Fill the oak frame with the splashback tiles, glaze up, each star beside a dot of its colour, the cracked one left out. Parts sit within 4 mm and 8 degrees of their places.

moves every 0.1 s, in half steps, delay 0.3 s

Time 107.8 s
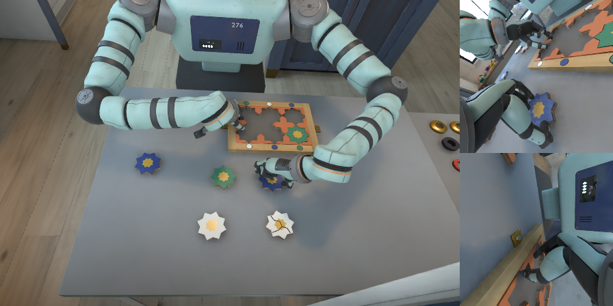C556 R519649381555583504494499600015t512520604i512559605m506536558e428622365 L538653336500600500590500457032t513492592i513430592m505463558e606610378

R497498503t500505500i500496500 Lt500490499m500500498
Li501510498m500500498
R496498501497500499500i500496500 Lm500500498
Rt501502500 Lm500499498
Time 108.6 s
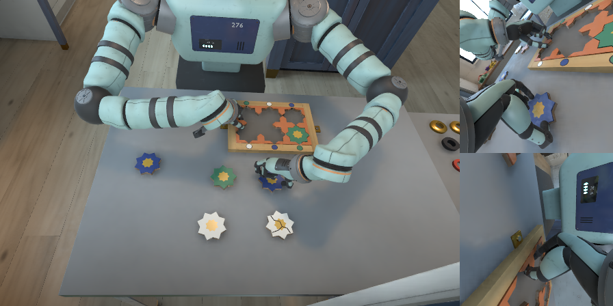C556 R518650381556583503494500600009t512525604i512555605m506537562e428622366 L538653336500600500590500457033t513492592i513430592m505463554e606610378

Rt500502500i500498500m500500501
R496498501t500499500i500501500
Rt500498500i500502500
Rt500498500i500502500m500500501
R501496502t500498500i500502500
R503496503t500498500i500502500
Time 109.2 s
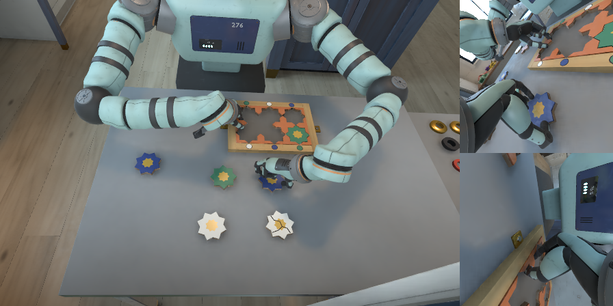C556 R518650381556583504494500600010t512524604i513556605m506537561e427622366 L538653336500600500590500457033t513492592i513430592m505462552e606610378

hold
R501496502t500498500
Rt501498500i500501500m500500501
hold
R499496503t500498500 L498494501
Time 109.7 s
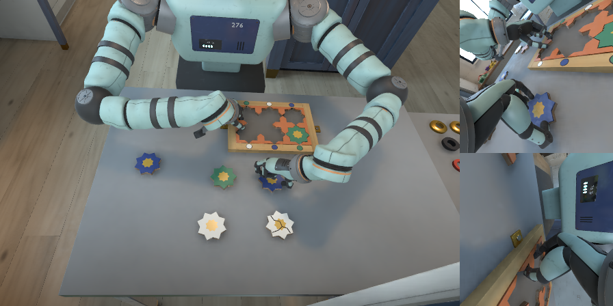C556 R519649381556583504494500600013t512522604i513558605m506537561e428622366 L538653336500600500590500457033t513492592i513430592m505462552e606610378

R499488503 L499484503
R497478503t500496500i500504500 L499468504
R491468505501504502500t500491500i500509500 L501454510
R483464506500510506500 L505446522
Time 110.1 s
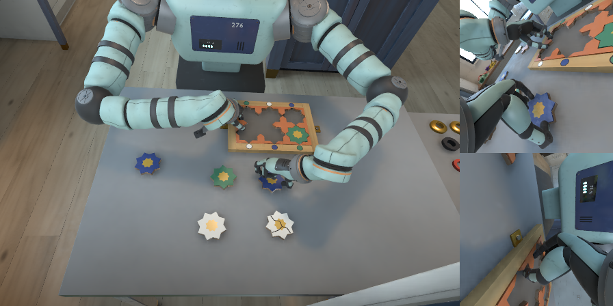C556 R519649381556583504494500600015t513520604i513558605m506537562e428622365 L538653336500600500590500457033t513492592i513430592m505462552e605610378

R459470509501522515500 L516458549500498500500
R433480515501538523500 L528474579500498500500
R412488520504552530500 L538486605
R397494521510560537500 L544492624502498499500
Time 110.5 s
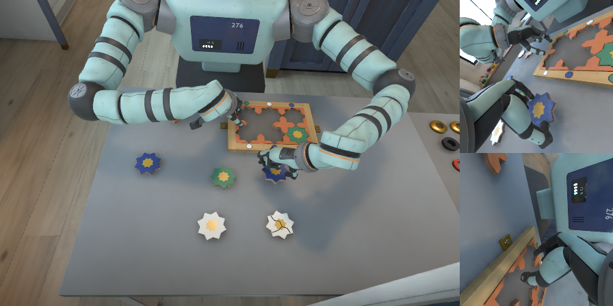C556 R514642381551586499503500600027t513512604i513567605m506537562e423615365 L540643341500600500591500458033t513492592i513430592m505462552e610604381

R393498520514562537500 L544498631e569466597
R396500517518562536500 L545502626502498499500
R406506514521556531500 L541508613
R418514512520548523500 L533514596503498501500
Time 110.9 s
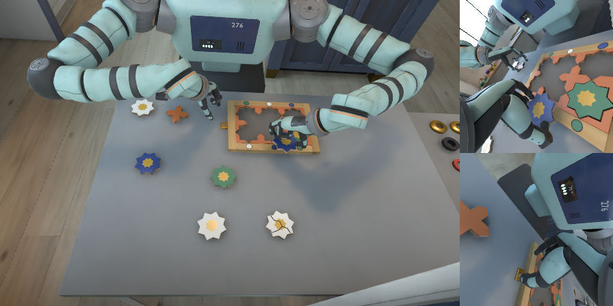C556 R496641385529595488539500592028t513511604i513567605m506537562e408607370 L548641362500600499591499459033t513492592i513430592m505462552e623601394

R437522508516536518500 L526518574
R456524506513524513500 L519520553
R474518504507514508500 L512518530
R488512502503506503500 L505512515
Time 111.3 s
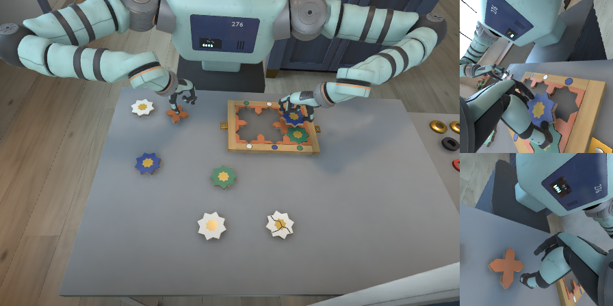C556 R474645388504600496574500568028t513511604i513567605m506537562e387598386 L557644386500600499592500461033t513492592i513430592m505462552e634589419

R496506501501502502500 L502506508
hold
hold
hold
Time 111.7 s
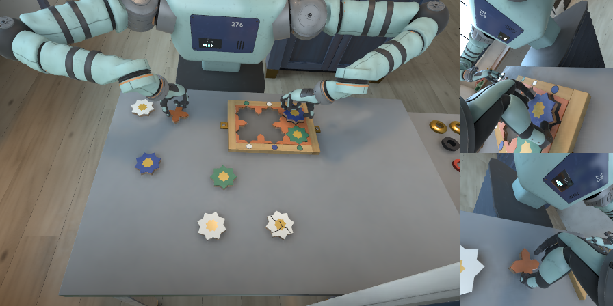C556 R471648389500600500578500562028t513511604i513567605m506537562e384598390 L559648391500600500592500461033t513492592i513430592m505462552e635587423

R501504504 L499498503501498497500
R501510504t500503500i500497500
R501512502t500506500i500495500 L501500502500498500500
R499510503 L501502502
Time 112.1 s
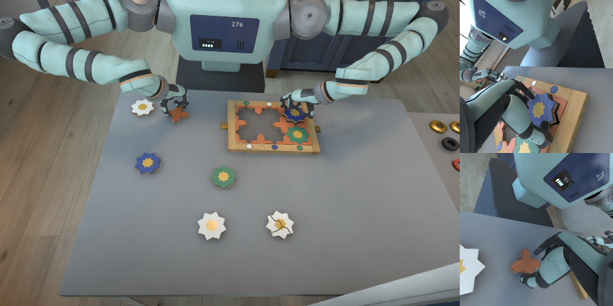C556 R471649389500600500578500562028t513511604i513567605m506537562e384598389 L559648391500600500592500461033t513492592i513430592m505462552e635587423

R499506503t500505500i500496500 L501504502
R501502502i500496500 L499502503
R500500500t500499500i500499500 L499500503
Rt500503500i500496500m499500499
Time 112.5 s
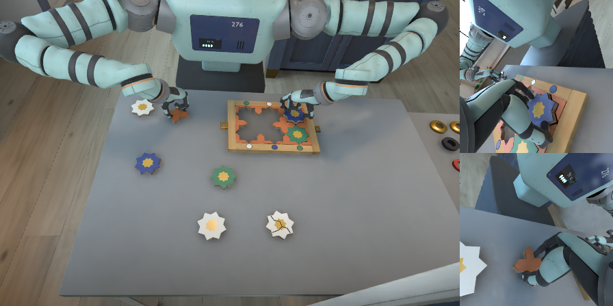C556 R471651389500600500578500562021t513516604i513563605m506537562e384600389 L559649391500600500593500462033t513492592i513430592m505462552e635587423

R499498503t500504499m500500497
Rt500506499i500495499
Rt501507499i501494499m500500497
Rm500500497 L501498502
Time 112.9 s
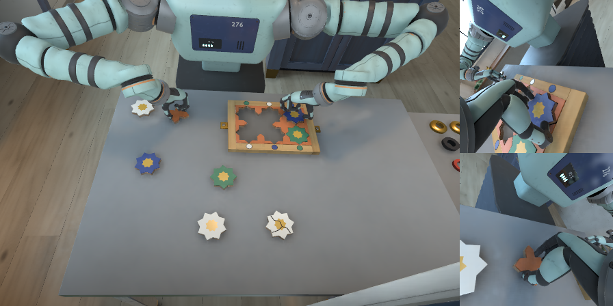C556 R471652389500600500578500562019t513517604i513560605m505537561e384600389 L559649391500600500593500462033t513492592i513430592m505462552e635588423

Ri501494499 L501500502t500493498i501507499
Rt500507499m500500497 Lt500497500i500502500
Ri500493499 L498496501t500501501i500500501
Rm500500498 L498494501t501502502i500499502
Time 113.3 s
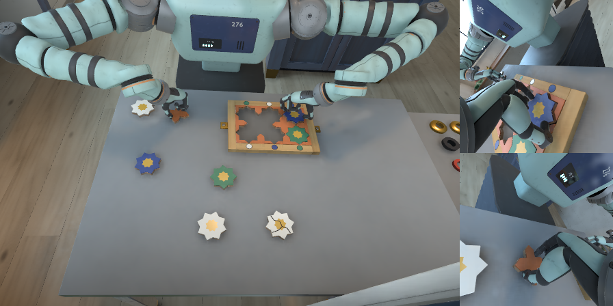C556 R471652389500600500578500562018t513518604i513560605m505537558e384600389 L559649391500600500593500462033t513492592i513430592m505462552e635588423

Rm500500498 L499494503t500503503i500498503
Rm500500498 Lt500503503i500496504m500501504
Rt500508499i501492499 Lm500502506
Rm500501499 Lm500501507
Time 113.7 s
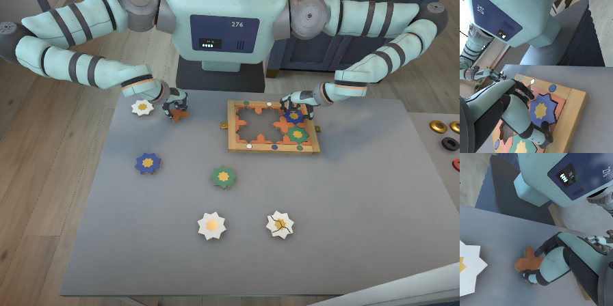C556 R471652389500600500578500562018t513518604i512560605m506537555e384600389 L559649391500600500593500462035t513493594i512429594m505462552e635588423

Rm500501499 Lm500500505
R499496503t500507499i501493499 L501496502m500500504
R499486503t500506499i501494499 L501488502m500500503
R501474502t500504499i501496499m500499501 L498478501t500503502i500497503
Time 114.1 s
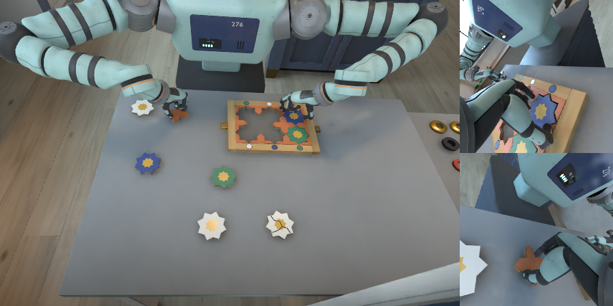C556 R471652389500600500578500562018t513519604i512560605m505538553e384600389 L559649391500600500593500462038t513495596i512426597m505464559e635588423

R506460500t501503499m500499502 L494470496t500503503
R516454499i501497499m500499503 L489466485500498500500t500503503i500498503
R543464497502498499500t501505499i501495499 L472472459500492500500
R570478494502496499500t501510498i501491498m500500501 L455482433500488500500
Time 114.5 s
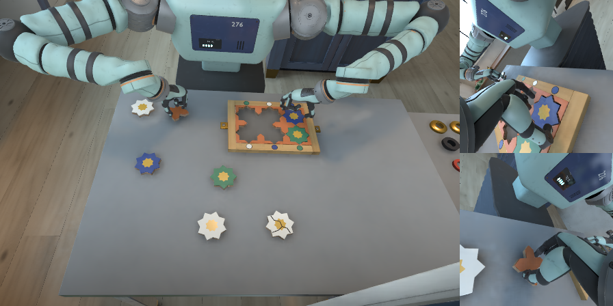C556 R471647389500600500578500562018t512518604i513560605m506537554e385597389 L559645390500600500593500462041t513497598i512423599m505464562e634586423

R593488489500494500500t500511498i501490498m500501499e584508422 L438492406500484500500
R608494488499494498500m500500498e605508422 L427496391498480501500e450552386
R614498488499494498500i501490498m500500498e614510431 L423496386498478501500
R615498490499492498500m500500498 L421496387498478501500
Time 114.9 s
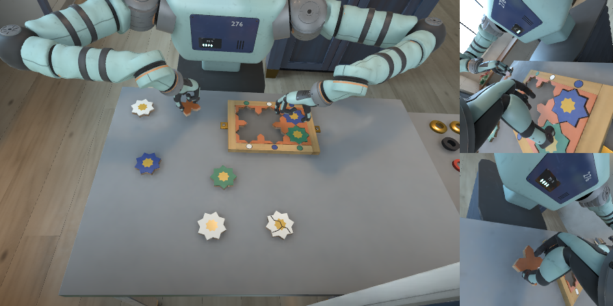C556 R482642387500600501577500564017t513518604i513560605m505537556e392597381 L552641379501600501595500468043t513498600i512423600m505464562e633593413

R613496493499492498500 L419496387496480501500
R609498492497494499500 L421498387496480501500
R598504491497496497500 L421498385496478501500
R584510492499496496500 L421498385496478501500
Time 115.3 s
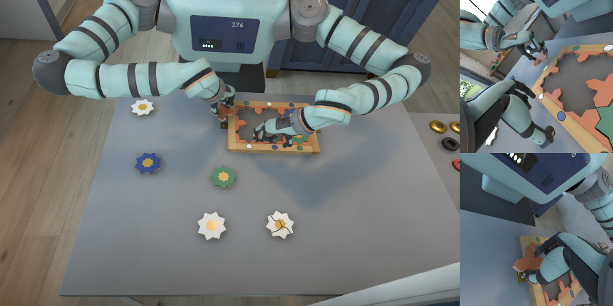C556 R511641384499600501572500569017t512519604i513559605m505537553e424598363 L532641351501600502599500485043t513498600i512423600m505464562e615603385

R561514495 L421498387497478499500
R543514497499498498500 L423498391496480499500
R525512498 L431508403496482499500
R511508501 L442516418496484499500
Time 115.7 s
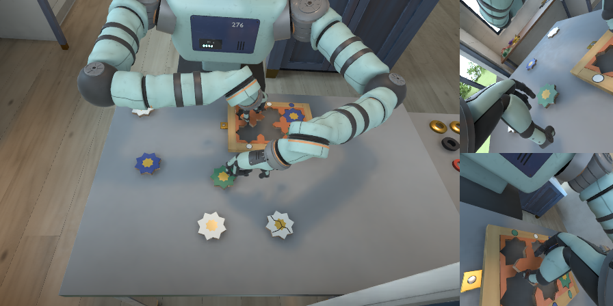C556 R528643382499600501570500571017t512519604i513559605m505538553e439600360 L518641329500600502600500498043t513498600i512423600m505464562e599605373

L456522436496486501500
L471526455496490501500
L484522476
Rt502510498 L493516492
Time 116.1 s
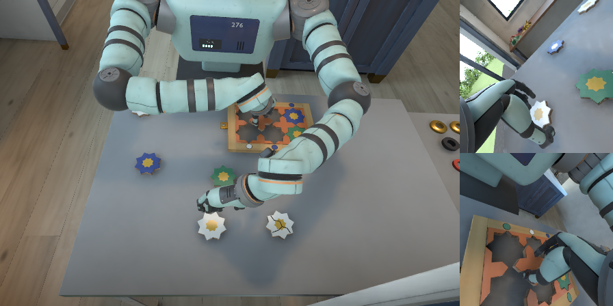C556 R533646381500600501570500572017t512519604i513559605m505538553e446602360 L503645307500600502599499511043t513498600i512423600m505464562e571605363

L497508499497498499500
hold
hold
hold
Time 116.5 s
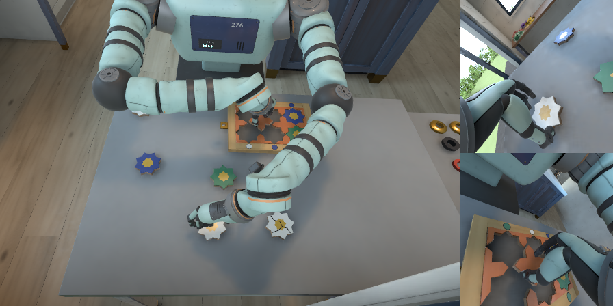C556 R533646381500600500570500572017t513519604i513559605m505538553e446602360 L500649303501600501599499514043t513498600i512423600m505464562e566607363

R499504503500502500500 L501504504
R498510501500504500500 L501512504
R498512501 L501514504
R499510503 L501512504t500498497i501502497
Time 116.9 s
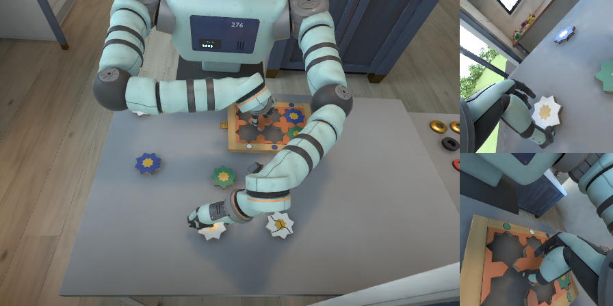C556 R533647381500600501570499571017t513519604i513559605m505538553e446603360 L500650303501600500599499514043t513498600i512423600m505464562e566607363

R499506503 L499508504t500495493i500505494
R499502503t501508499i501492499 L499504503499500503500
Rt500503500i500497500 Lt500496495i500504494
R499496503t500499500i500501500 L499498504500500500500t500496496i500504496
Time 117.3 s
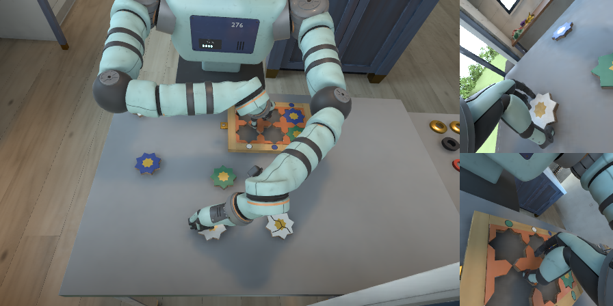C556 R532649381500600501571499571017t513519604i513559605m505538553e446605360 L500653303501600500599499514039t513496597i513426598m505464562e566609363

Rt500499500 Lt500493501i501507500m500500499
R501494502t500498500i500502500 Lt500497502i500503502m500500498
Rt500498500i500502500 Lt500495500i501505499
Rt500496500i500504500 Lm500500498
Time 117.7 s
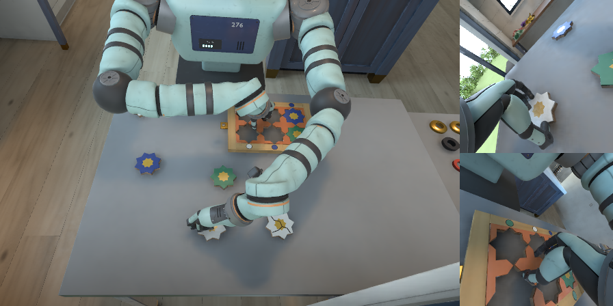C556 R532649381500600501571499571019t513518604i513561606m505538553e445605360 L500653303500600500599500514033t513492592i513430592m505464562e566609363

L501500502m500500498
Rt500498500m500499503
Rt500499500m500499506 Li500506498
Rm500499506 Lt499494499i500507498m500500498
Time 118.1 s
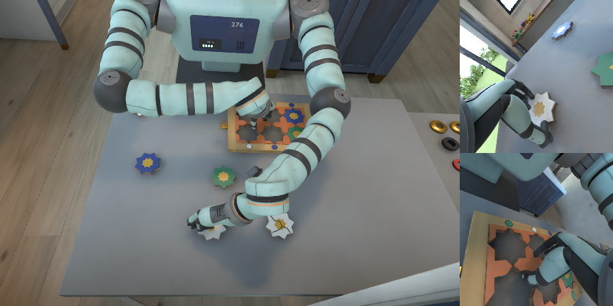C556 R533649381500600501571499571024t513514604i513564605m505538553e446604360 L500653303500600500599500514032t513491592i513430592m505464560e566609363

Rm500500505 Lt500493499
Rm500500504 Lt500492499i501508499m500500498
R499496503 L499494504t500491499m500499498
R499488503 L499482504i501509498
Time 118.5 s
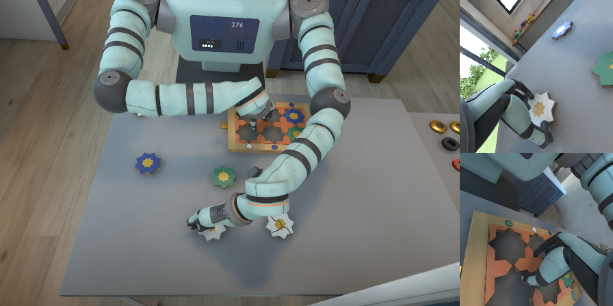C556 R533649381500600501571499571025t513513604i513565605m505536559e446604360 L500653303500600500599500514032t513492592i513430592m505464558e566609363

R497478503 L501468504t500490499i501510498m500500498
R490470503m500500501 L503454510500502500500t500489498m500500498
R478466505 L505446523500504500500m500500498e518472498
R450472508500496500500 L514456550500510500500e550480505
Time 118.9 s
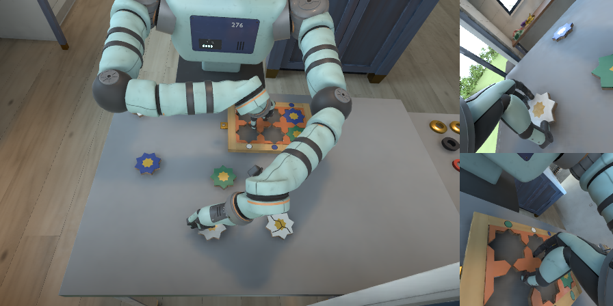C556 R532648381500600501571499570025t513513604i513565605m505536562e446604360 L500651303500600500599500514033t513492592i513430592m505463556e566609363

R420482513500492500500 L525472578500518500500
R390492517500488500500 L534486605500524500500
R369496517500488500500e380496526 L540494624502528499500i502511497m500499499
R363498519501486502500 L541496632502530499500
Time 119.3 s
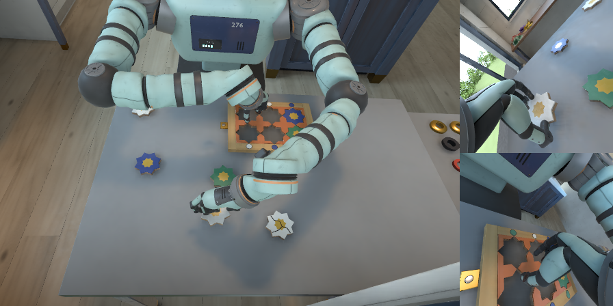C556 R522642382501600500569499572025t513513604i513565605m505536562e435600360 L504642313500600500600500506032t513491592i512430592m505463554e578604364

R361498520501486502500 L541498632502530499500
R361500520501486502500 L542500629504530499500
R361500520501486504500 L541500626504528499500
R363500519501486504500 L536506612502526499500
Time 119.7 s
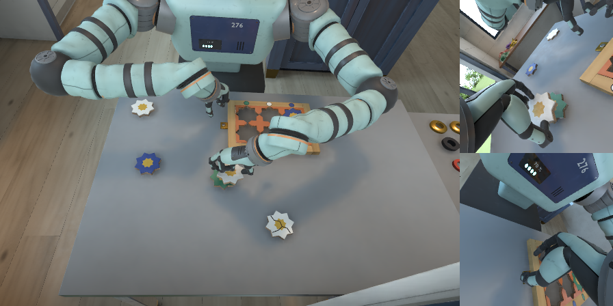C556 R493641386502600499562499579025t513513604i513565605m505536563e408599369 L513641340500600498599500485033t513491592i513430592m505462553e597605372

R370500519501486502500 L531514595503522501500
R382504517501488502500 L523520572504518501500
R399510514501490504500 L517522551504514499500
R423516510501492504500 L510518530
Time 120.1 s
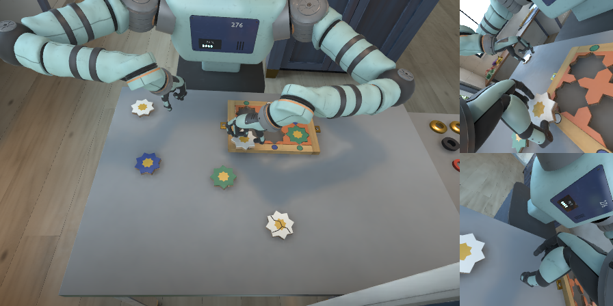C556 R467642390502600499555500584025t513513604i513565605m505536563e389596384 L520643362500600498595500469033t513491592i513430592m505462553e607606379

R446516509501494502500 L505512515
R468514506501496502500 L502504506500502500500
R486510502 L501500504
hold
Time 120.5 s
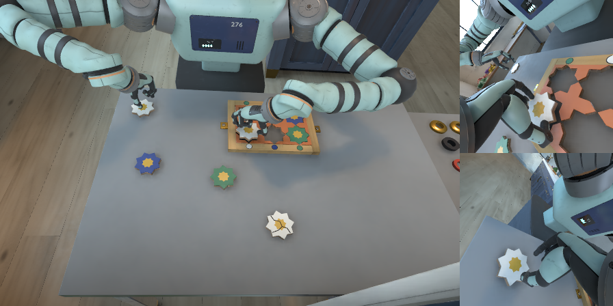C556 R446645393501600500549500587025t513513604i513565605m505536563e375589406 L523647372500600500592500462033t513491592i513430592m505462553e612609383

R499498503
hold
hold
hold
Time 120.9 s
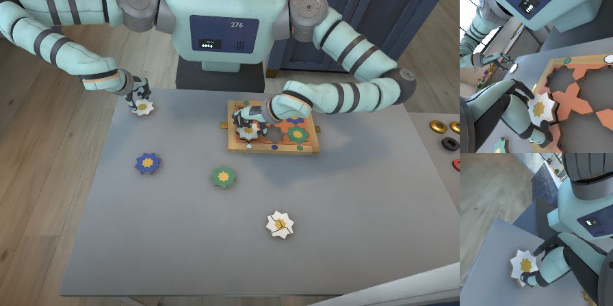C556 R444646393501600500548500588025t513513604i513565605m505536563e374589407 L523648372500600500592500461033t513491592i513430592m505462553e612609383

hold
R503498501
L502498499
hold
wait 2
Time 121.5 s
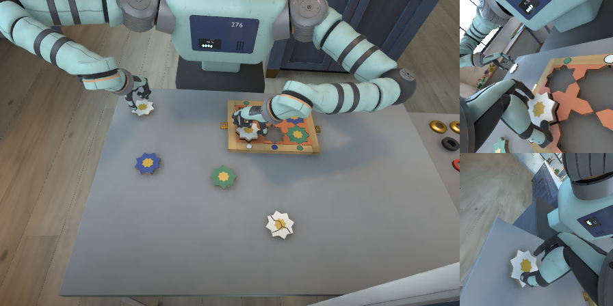C556 R444646393500600500548500588025t513513604i513565605m505536563e374589407 L523648372500600500592500461033t513491592i513430592m505462553e612609383

L501498504
L502498506500502500500
L501500504
L501502502
L501504502
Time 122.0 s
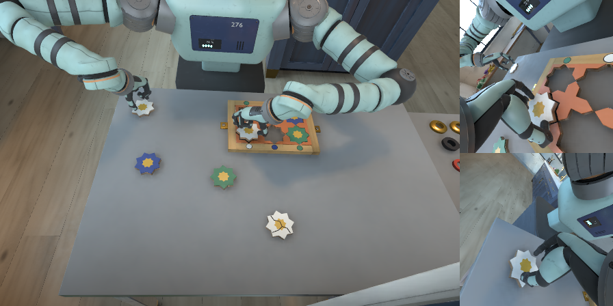C556 R444647393500600500548500588025t513513604i513565605m505536563e374589407 L524648372500600500592500460033t513491592i513430592m505462553e613609383

L501502502
hold
hold
L501500502
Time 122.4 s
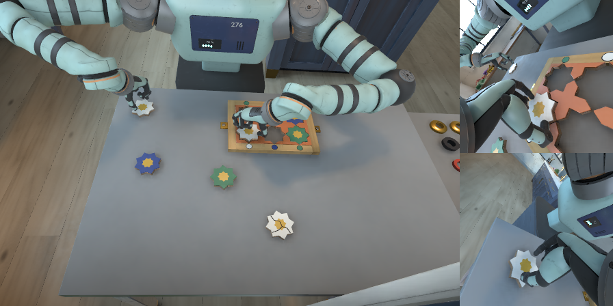C556 R444647393500600500548500588025t513513604i513565605m505536563e374589407 L524649372500600500592500460033t513491592i513430592m505462553e612610383

L501502502t500492498i501509498
Lt500497500i500503500
L501494502t500501501i500500501
Lt500502502i500499502
Lt501503502i500497503
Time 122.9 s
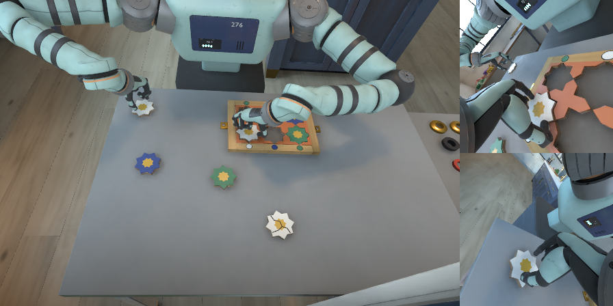C556 R444647393500600500548500588025t513513604i513565605m505536563e374589407 L524650372500600500592500460033t513491592i513430592m505462553e612610384

L501496502t500503503i500497503m500501503
Lt499503502i500498502m500500505
Li500499501m500500505
Lm500500505
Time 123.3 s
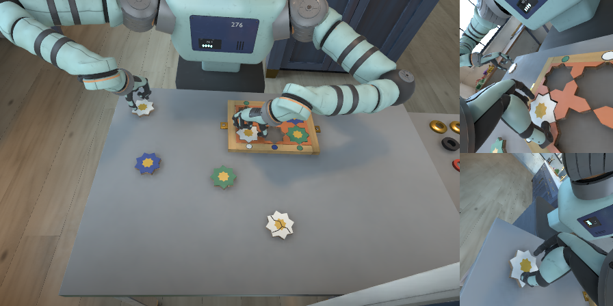C556 R444647393500600500548500588025t513513604i513565605m505536563e374589407 L524649372500600500592500460036t514493594i513428595m505462553e612610383

Lm500501504
Rt500497501i500504501 Lm500501504
Rt499490501i499512501
Rt500482500i500518499
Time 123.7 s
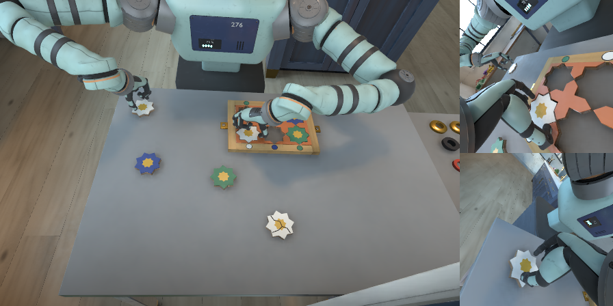C556 R444647393500600500548500588025t513513604i513565605m505536563e374589407 L524649372500600500592500460039t512495596i513426596m505462559e612610383

Rt500480498i500519497
Rt500485498
hold
hold
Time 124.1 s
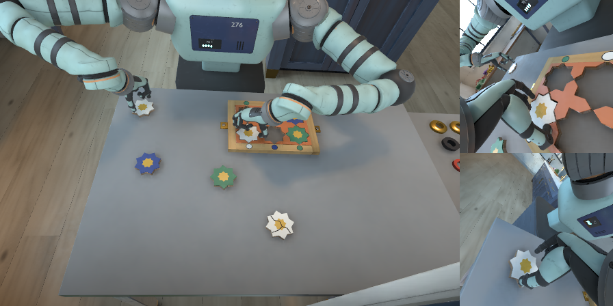C556 R444647393500600500548500588039t512505605i512576606m505536563e374589407 L524649372500600500592500460038t513496596i513426596m505463562e612610383

hold
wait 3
R503498501t500502501i500495502 L501488504
R501500502t500507501i500489497 L501478502t500502503i500497504
R501502502t500510498i500490498 L496470495t500503504
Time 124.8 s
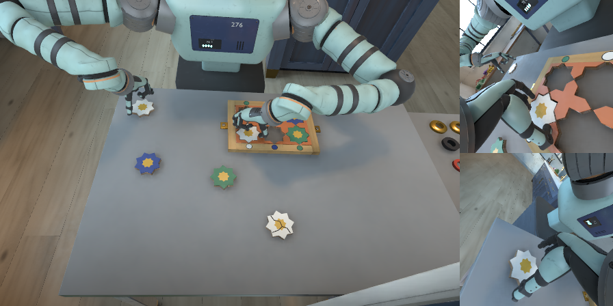C556 R444647393500600500548500588060t512490603i513589604m505536563e374589407 L524649372500600500592500460039t513496596i513426596m505463562e612610383

R501502502t500510495i500493495 L491466484
R501502502t501510501i500495502m500500499 L481472460500498500500t500501501
R501502502t501496502i500500499m500501500 L468482435500496500500
R501502502t502496500 L460490414500494500500
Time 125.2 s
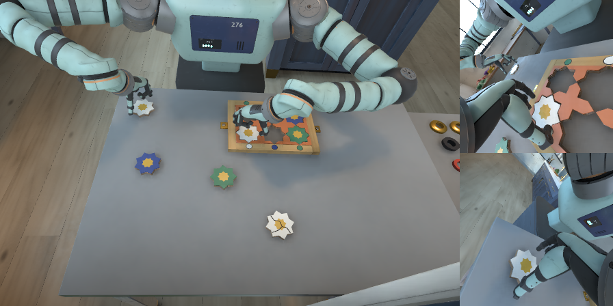C556 R444647393500600500548500588049t512496603i513578602m505536563e374590407 L523644371500600500592500460042t512498599i513423600m505463562e611607382

L454498403498492501500
R501500504t500501496 L457508407498494501500
R501502504t500507498i500496500 L463516417498494501500
R501502504t500516501i501485499m500499498 L471522438
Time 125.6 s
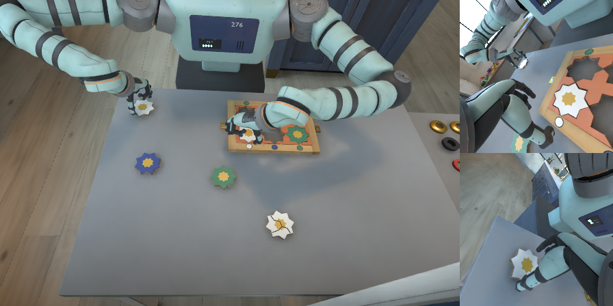C556 R444648393500600500548500588046t513499605i513576601m505537562e374590407 L515642355500600501593500463043t513498599i513423600m505463562e599606373

R501502504t500500498i500501499m500499500 L480524458498496501500
R501506502t500501500i500499500 L488520476
R503510501t500506499i500496500m500500498 L497516490
R503512501t500497498i500504500m500501500 L501508497
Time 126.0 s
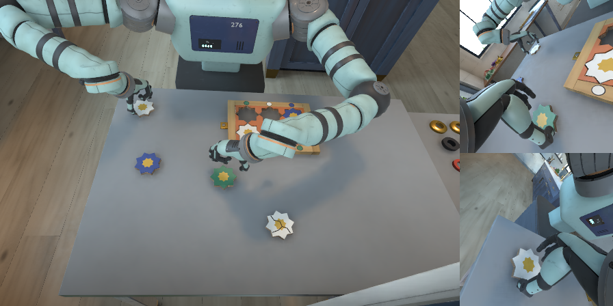C556 R444649393500600500548500588033t513508603i513569601m505537562e374591407 L507646339500600501594500466043t513498599i513423600m505463562e588609368

R501512502t500494498i500503496m500500501
R501510502t500497501i500501500m500500501
R501504502t500503501i500496499m500500499
Rt500506500i500494499m500500498
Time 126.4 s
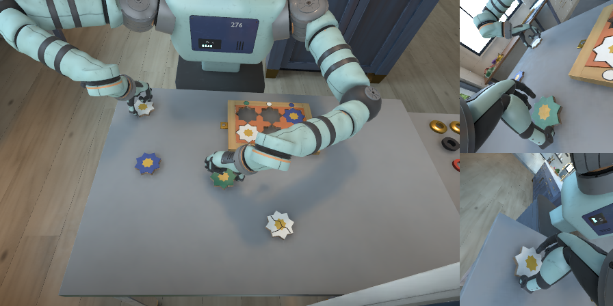C556 R444651393501600500548500588033t513507602i513570601m505537561e374592406 L506649336500600501594500467043t513498599i513423600m505463562e586611368

Rt500507499i501495498m500500497
Rt500507499i500495499
Rt500508499m500500498
Rt500509500i500495499m500500498
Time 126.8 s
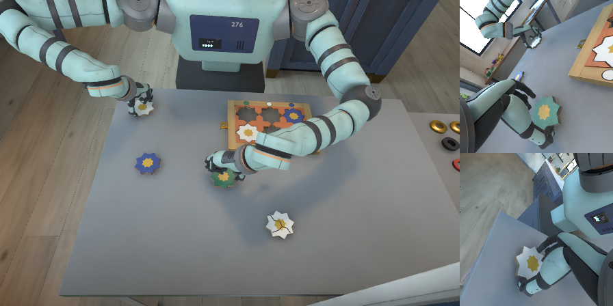C556 R444652393500600499548501588036t513504602i513570598m505537561e374593406 L506649336500600501595500467043t513498599i513423600m505463562e586611368

Rt501509500i501494499
Rt501511500i501493499
Rt501512499i501493498m500500499
Rt501513499i501492498
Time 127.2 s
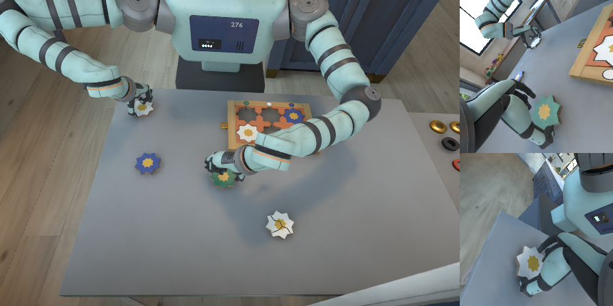C556 R444653393500600499548501588035t513505601i513569598m506537558e374593406 L506649336500600501595500467043t513498599i513423600m505463562e586611368

Rt501515499i501492498
Rt501516498i501491498m500500499
Ri501490498
Rt500513499i501492498
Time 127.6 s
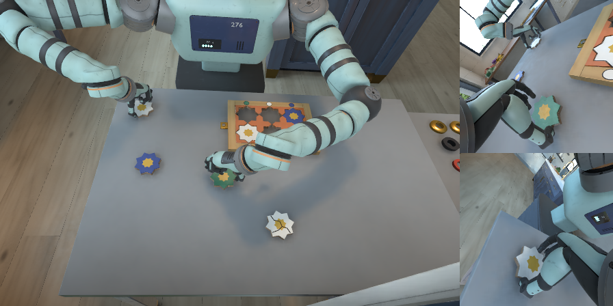C556 R444653393500600499548501588035t513505600i513568597m506537557e374593406 L506649336500600501595500467043t513498599i513423600m505463562e586611368

Rt500504501i500497500 L501504504
R503498503t500499502i500500501m500500501 L501512504
R503496501t500498502i500501502 L501514502
Rt501499503i500501503 L501512502t500498498i500502497
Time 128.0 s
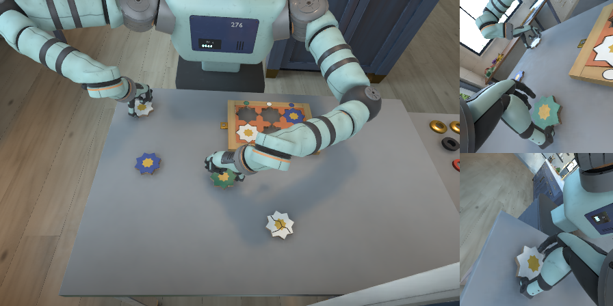C556 R444653393500600499548501588034t513505600i513568597m506537556e374593406 L506649336500600501595500467043t513498599i513423600m505463562e586611368

R500490500t496498503i500501504 L501510502t500495494i500505494
R501484502t499498503i500501504 Lt500495494
R501482502t502498502 L501500502t500496495i500504494
R501482504t502499498i500506498m500500505 L501498502498500501500t500496496i500504496
